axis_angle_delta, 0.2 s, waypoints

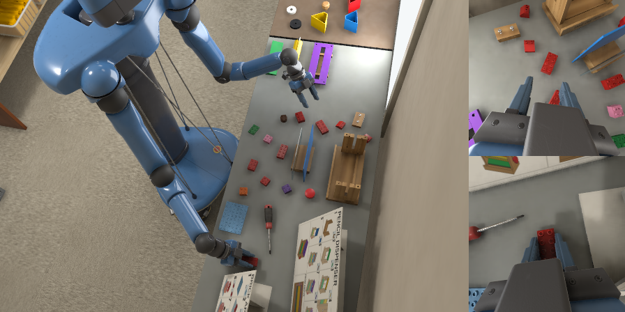R 711 -354 23, 62 28 -73, 41 -91 0, 30. L 562 355 116, 60 -19 -78, -30 -95 0, 50. Base. Camera 1080 -596 1779, -35 30 -89, 81 57 -13

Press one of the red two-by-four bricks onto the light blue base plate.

right position: -0.6 0.8 1.0; rotation: 0.00 0.01 -1.00 5.7; gripper: 0.0
left position: 0.1 0.0 0.0
base: 0.0 0.0 0.0
